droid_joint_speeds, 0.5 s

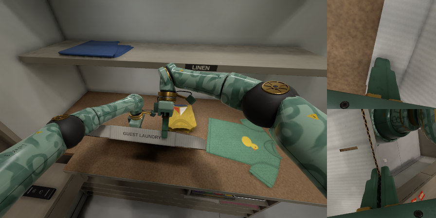R joints 100 -6 -105 49 -94 127 -79, 444 33 214, -58 2 -81, -81 4 58, 2. L joints 76 16 -85 44 102 -89 -37, 605 191 17, 0 0 -100, -100 4 0, 0. Torso joints 337. Base. Head 6 40. Camera 149 8 582, 76 7 -64, 10 -100 0

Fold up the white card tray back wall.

[0.01, -0.02, -0.01, -0.04, 0.00, 0.02, -0.04, 0.98, 0.01, 0.01, 0.00, 0.03, 0.01, -0.02, 0.02, 1.00, 0.000, 0.000, 0.000, 0.000, 0.00, 0.00]
